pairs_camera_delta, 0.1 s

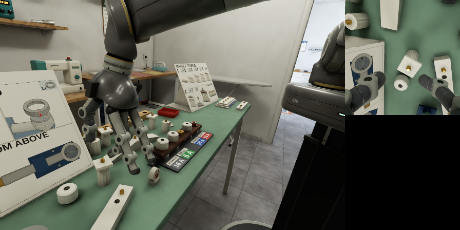R -172 65 432, -31 90 30, 84 40 -36, 52, tips 0 -39 176, 30 125 157, 0 36 178, -30 125 157. Base. Camera 340, 7 -94 -34

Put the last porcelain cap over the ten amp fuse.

position x=-31 y=+14 z=-32 rotation rx=+1.7 ry=-2.5 rz=-6.8 grip=-1 index index_x=+0 index_y=+1 index_z=-1 middle middle_x=+0 middle_y=+1 middle_z=+0 ring ring_x=+0 ring_y=+0 ring_z=-1 | base forward=+0 left=+0 turn_left=+0.0
